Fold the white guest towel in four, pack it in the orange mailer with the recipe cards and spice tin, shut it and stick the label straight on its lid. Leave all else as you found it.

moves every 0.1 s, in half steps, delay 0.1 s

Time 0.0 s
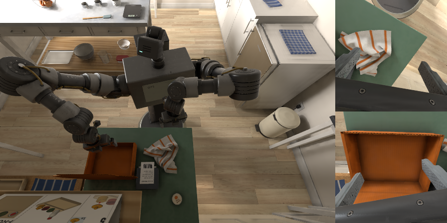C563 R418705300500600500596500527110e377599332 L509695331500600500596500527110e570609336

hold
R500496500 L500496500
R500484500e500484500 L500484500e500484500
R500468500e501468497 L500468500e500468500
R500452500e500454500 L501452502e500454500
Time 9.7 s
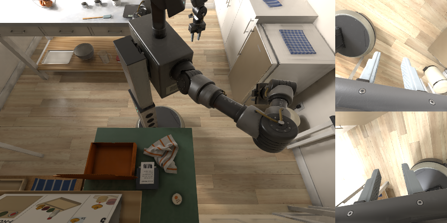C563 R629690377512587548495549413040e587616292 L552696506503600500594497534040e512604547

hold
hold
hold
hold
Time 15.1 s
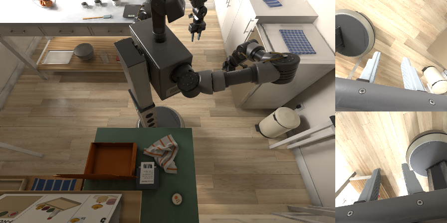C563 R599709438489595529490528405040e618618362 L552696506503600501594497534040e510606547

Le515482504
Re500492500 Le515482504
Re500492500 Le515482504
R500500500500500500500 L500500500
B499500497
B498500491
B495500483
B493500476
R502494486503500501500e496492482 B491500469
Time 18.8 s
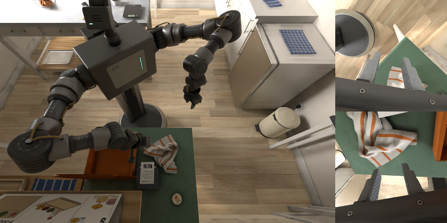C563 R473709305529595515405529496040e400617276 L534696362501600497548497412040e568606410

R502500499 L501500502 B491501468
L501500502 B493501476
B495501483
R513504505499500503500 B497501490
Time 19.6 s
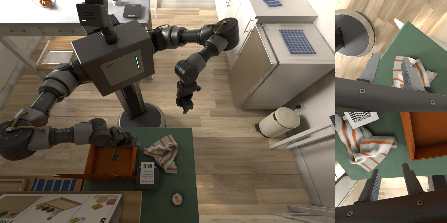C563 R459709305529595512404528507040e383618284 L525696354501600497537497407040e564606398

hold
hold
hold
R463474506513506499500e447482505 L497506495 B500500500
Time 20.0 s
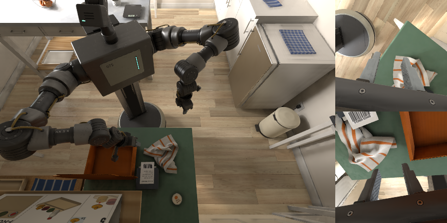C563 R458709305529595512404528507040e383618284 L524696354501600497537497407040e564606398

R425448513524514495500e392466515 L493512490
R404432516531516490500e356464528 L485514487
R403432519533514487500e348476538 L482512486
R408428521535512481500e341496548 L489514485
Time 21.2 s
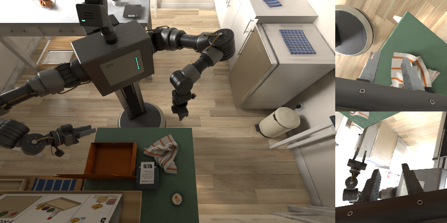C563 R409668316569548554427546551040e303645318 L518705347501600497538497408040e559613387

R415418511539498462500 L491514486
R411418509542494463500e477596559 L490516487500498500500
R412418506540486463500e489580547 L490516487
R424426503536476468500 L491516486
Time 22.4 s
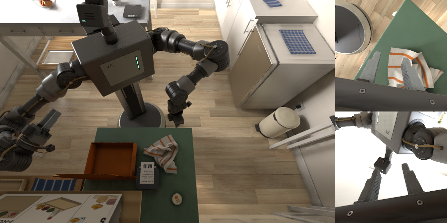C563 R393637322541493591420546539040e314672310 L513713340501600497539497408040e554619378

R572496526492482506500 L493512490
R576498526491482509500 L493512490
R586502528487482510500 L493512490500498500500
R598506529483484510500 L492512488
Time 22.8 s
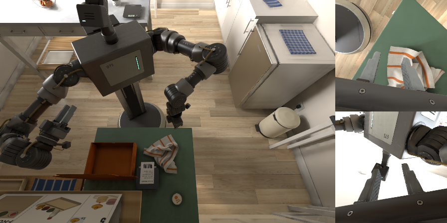C563 R407636327527500596413543524040e330666295 L512715338501600497539497408040e553621376

R604516529477486513500 L492514488
R608524527473486513500 L492514488
R607538521467490515500 L490516487
R606550514461492516500 L490516487
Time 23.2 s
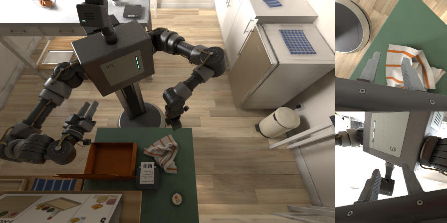C563 R428640333514518597408538507040e355650282 L510718335501600498540497408040e551623373

R598566502457496516500 L490516487
R590578493451500514500 L490514487
R577590481447504514500 L490514487
R567596473444506513500e581420513 L490514487
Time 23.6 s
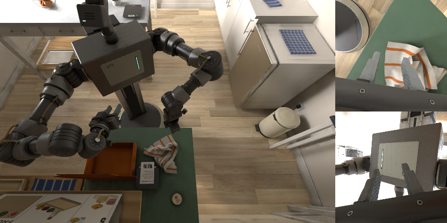C563 R448654333508547588404527495040e377630281 L508721332501600498540497408040e548626370

R555600466444508513500e567438515 L490516489
R548604460443510511500e560452514 L493518490e489508490
R541610456445510510500e555466514 L495522494500498500500
R536612454444512508500e554480512 L496524495
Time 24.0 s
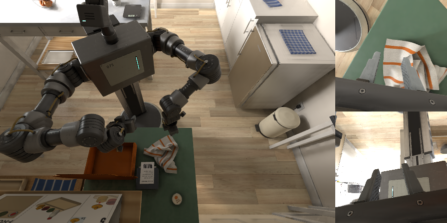C563 R458674325507577564402516492040e390619284 L507725330501600498540497408040e546628368

R530616455446512508500e554500508 L496528497
R527614454450512506500 L499528498
R523614456452510507500 L500528500
R520616458456510505500 L500530500
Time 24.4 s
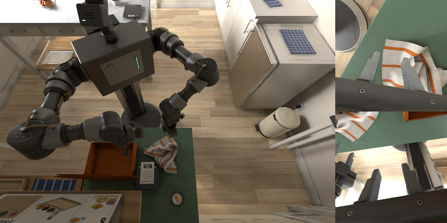C563 R464697316506594532400508496040e401621285 L506730330501600498540498409040e545632367

R515614462461510505500 L500530500
R511616466464510504500 L500528500
R508616474472506502500e546560505 L500518500
R503614483480504500500 L500508500
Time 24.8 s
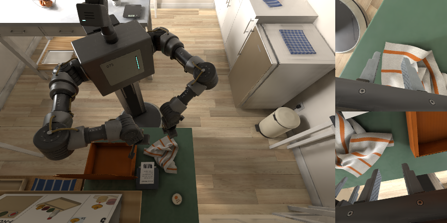C563 R467720308503600506400503501040e412632286 L506736330501600498541498409040e545637366

R501576493489502501500
R502532499
hold
hold
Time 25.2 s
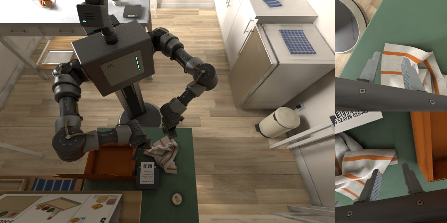C563 R467733306503600500400503502040e415638286 L506737329501600498541498409040e545637366

hold
hold
L498512501
L496538502
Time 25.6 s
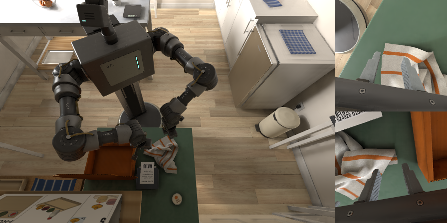C563 R468733306503600500400503502040e415638286 L506737329501600498541497409040e545637366

L495554503
L498552501
L498538501
L500522500
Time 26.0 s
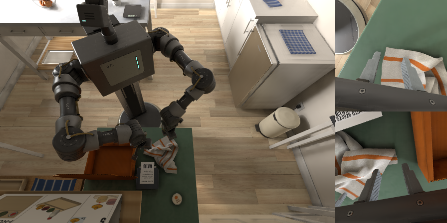C563 R468733306503600500400503502040e415638286 L506747330501600498541498409040e544645364

L498508501497502499460
hold
hold
hold
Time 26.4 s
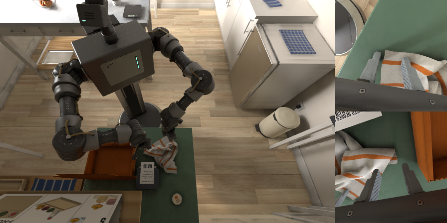C563 R467733307503600500400503502040e415638286 L505748330501600497540496408026e544646364

hold
hold
hold
hold
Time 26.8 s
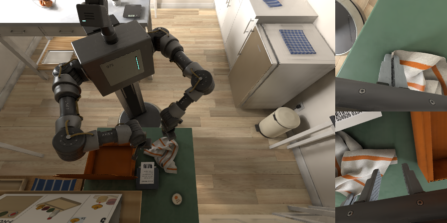C563 R467733307503600500400503502040e415638286 L505748330502600496540496408002e544646364

L500506500
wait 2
L506472484504506503500
L512444465506514504500
L519434447505520502500
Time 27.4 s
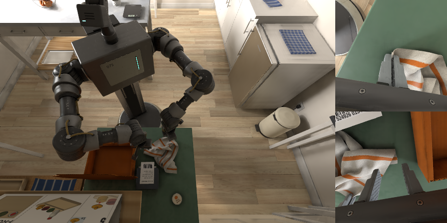C563 R468733306503600500400503502040e415638286 L506745328500600498537498407002e544645364

L519446438504526500500
L524458425503532501500
L528470414500536500500
L532478408500538500500e436486468
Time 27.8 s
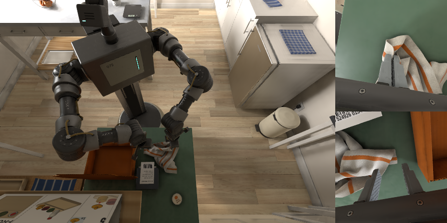C563 R467733306503600500400503502040e415638286 L511734312499600501515501401002e536636360

L530480413500536500500
L518486443497522499500
L505494478497508499500
hold
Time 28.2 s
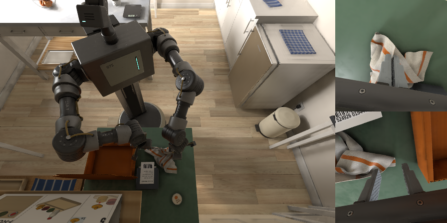C563 R467733306503600500400503502040e415638286 L515731299499600501499501400002e527635356

hold
hold
hold
L500500500
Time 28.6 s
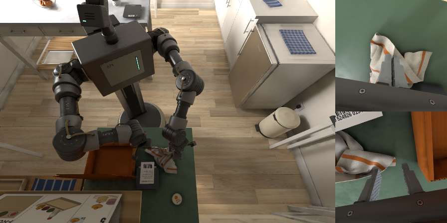C563 R468733306503600500400503502040e415638286 L515731300499600501499501400002e527635356

L496498486493504499500
L489494457479508499500
L478490435471510498500
L471488430468512497500
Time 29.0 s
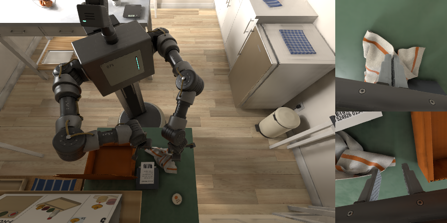C563 R468733306503600500400503502040e415638286 L514730294500600492495492400002e527635356

L464490433465514496500e496496497
L460492437465514496500
L466494452472512498500
L482498475
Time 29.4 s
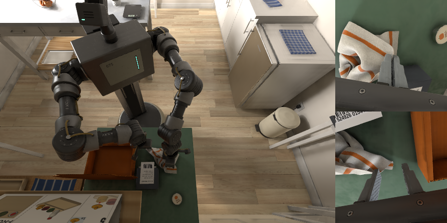C563 R467733307503600500400503502040e415638286 L506728280500595468485469406002e525636355

hold
hold
hold
hold
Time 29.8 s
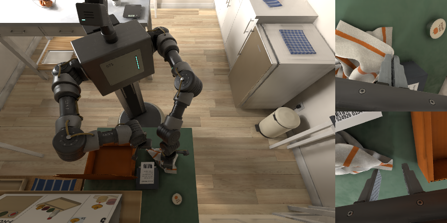C563 R468733306503600500400503502040e415638286 L506728279500594467484467407002e525636355

hold
R503508505500506500496
R511524515500518500500
R516538521500528500500
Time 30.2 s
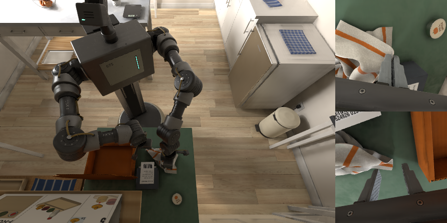C563 R468735308503600500400503507036e416639287 L505728279500594467484467407002e525636355

R517542523500532500500
R514540520500530500500
R509536515500528500500
R505532506499522498500
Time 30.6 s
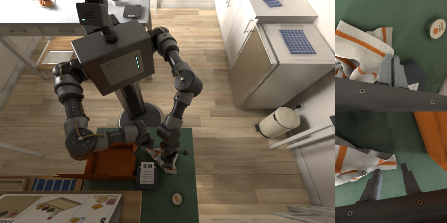C563 R471742311502600499404503526036e420646288 L506728279500594467484467407002e525636355

R502530499499512498500
R497528495
R497522493500502500500
R497518495
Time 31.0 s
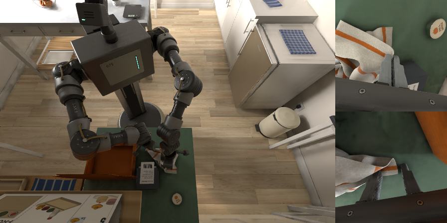C563 R471748311503600499406503534036e421651289 L506728279500594467484467407002e525636355

L500500500
R498512496500500500464
R498510496
R500508496
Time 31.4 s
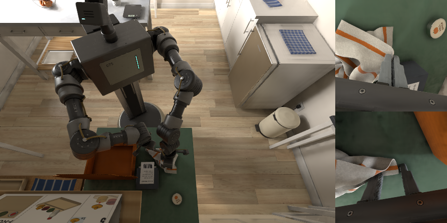C563 R472748311504600499406504534018e420651288 L506728279500594467484467407002e525636355

hold
hold
hold
R496506500
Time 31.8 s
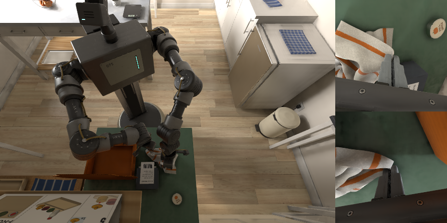C563 R472748310504600499406504535002e420651288 L506728279500594467484467407002e525636355

hold
hold
hold
R496464502501498502500 L502458499
R498424501499496503500 L502420499
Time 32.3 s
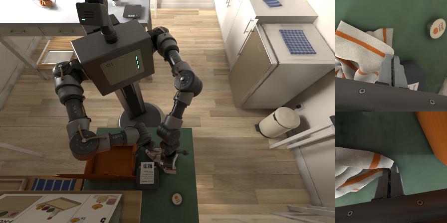C563 R472748310504600499406504535002e420651288 L506728279500594467484467407002e525636355

R499408503499484503500 L504412505
R498424505499472503500 L507438514504502500500
R497442504500460504500e505440506 L514460516507504501500
R497456499498452505500e510432511 L517478517509504500500
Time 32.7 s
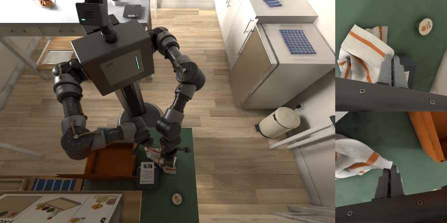C563 R471731311502600498402503521002e419637288 L507712281500595468484468407002e527624358

R496462502498448505500e511436515 L517486518509504500500
R495462504498446505500e506446513 L516486521507506501500
R495460504498446505500 L518482520507506501500
R495460503498448505500 L516484521509504500500
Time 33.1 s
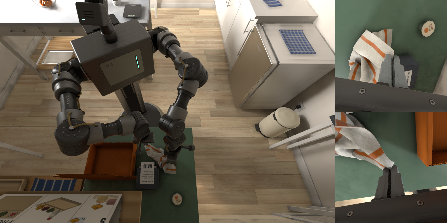C563 R470723311499600497401499484002e421625291 L510709284498596473480474406002e529621360

R495462503498448505500 L517484518508504498500
R496462502500446504500 L517484518508504498500
R496462502500446504500 L516486521509504500500
R497460504498448505500 L516484521507504501500
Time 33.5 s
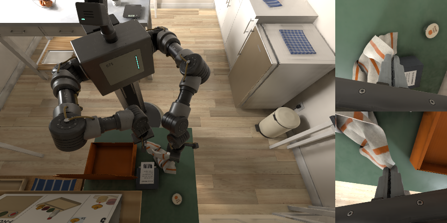C563 R469715312497600496414496449002e421618293 L514706288498598479478479405002e530618361

R495460504498448505500 L516484521507506501500
R497460504498448505500 L518484520509506500500
R496460502497448504500 L518484520509504500500
R496458502497450504500e495454518 L518480520506502499500
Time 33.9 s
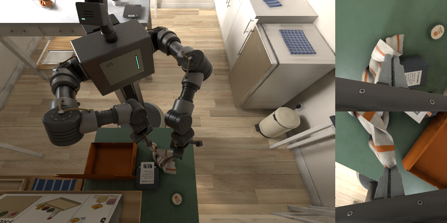C563 R469707312496600493439492421002e421610296 L518702293497599485475485405002e532615363

R496452502495452504500 L519472526504500500500
R498446505494456505500 L522460532500496500500e524462528
R502438508491460504500 L525450539496492502500e538456544
R504430509489464505500 L527438543494488501500e545452554
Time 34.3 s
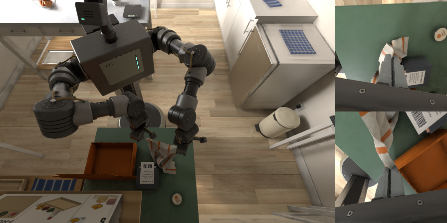C563 R468698313496599489464488407002e420603299 L521697297497599487475487404002e535611366

R507422510486470504500e498422556 L527428549490482502500e553450566
R507416510486474504500e496414566 L528418551488480503500
R506414508484476503500 L528414551486478502500
R508414503484478503500 L527412543486478502500
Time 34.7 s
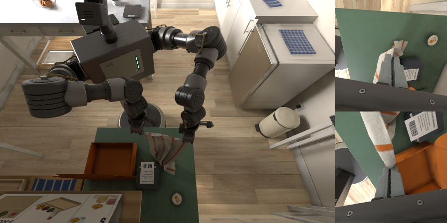C563 R469681315497598478489478403002e419584312 L527681308498598478488478403002e547598383

R506414484483482501500 L523414520483482501500
R504418467483486501500e476442553 L519418493483486501500
R503422446483490501500e475444556 L515422462485490501500
R503422430483494501500e480456547 L509422438485494501500
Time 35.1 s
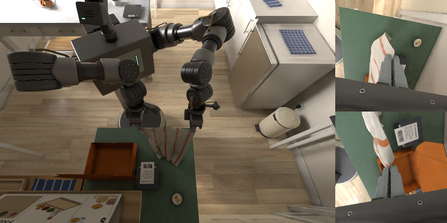C563 R471665312500595468500468405002e415576320 L531666311500595468499468405002e551592392

R499424419483498501500 L506424422482498500500
R498432417482500500500 L504432419481498498500
R498456444487502500500 L504456443
R497482475 L503482474
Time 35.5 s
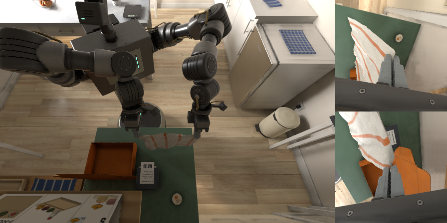C563 R472649295501590456502456410002e411569327 L532649296500590457502457410002e543588388

L505498496497500499500
hold
hold
R497502499
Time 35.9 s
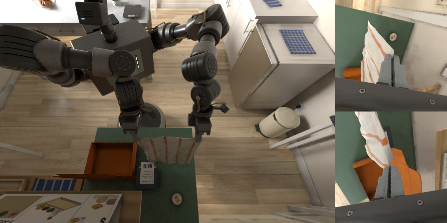C563 R472648294500589455502455411002e411569327 L533648295500590455502455410002e543588388

hold
hold
hold
hold
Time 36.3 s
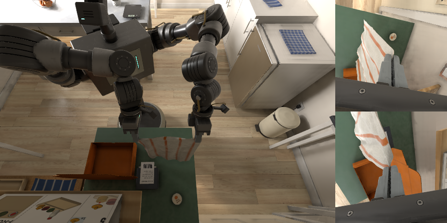C563 R471648294500589455502455411002e411568327 L532648295500590455502455410002e543588388

hold
hold
hold
hold
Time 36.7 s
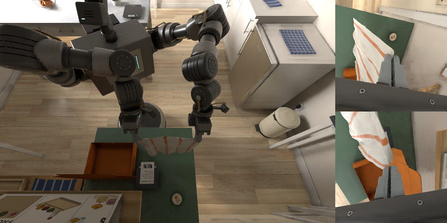C563 R472648294500589455502455411002e411568327 L533648295500590455502455410002e543588388

hold
hold
hold
hold
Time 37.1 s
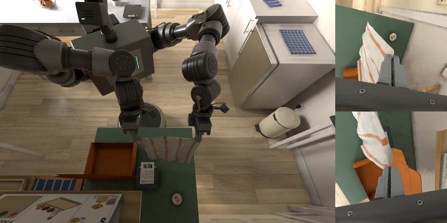C563 R472648294500589455502455411002e411568327 L533648295500590455502455410002e543588388

hold
hold
hold
hold
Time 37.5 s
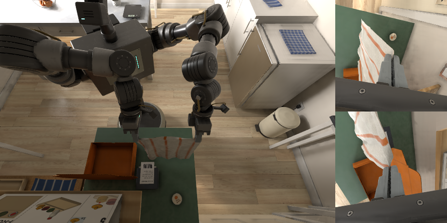C563 R472648294500589455502455411002e411568327 L533648295500590455502455410002e543588388

hold
hold
hold
hold
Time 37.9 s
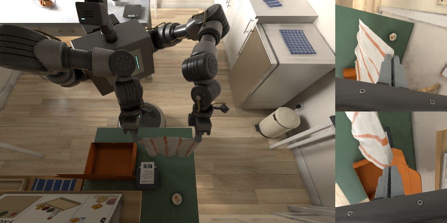C563 R472648294500589455502455411002e411568327 L533648295500590455502455410002e543588388

hold
hold
hold
hold
